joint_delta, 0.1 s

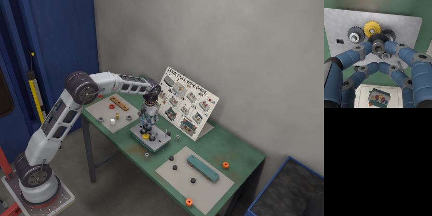R joints 9 33 84 0 64 -105, 902 -100 127, 0 1 -100, -10 99 1, 15, tips 19 -14 146, 18 16 147, -18 6 144, -18 -6 144. Torso joints 378. Base. Camera 125 -819 1156, 59 48 -65, 69 -72 9

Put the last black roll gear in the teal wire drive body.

R524549414499532406486t500515493i500478490m500487493r500513493 B500500500
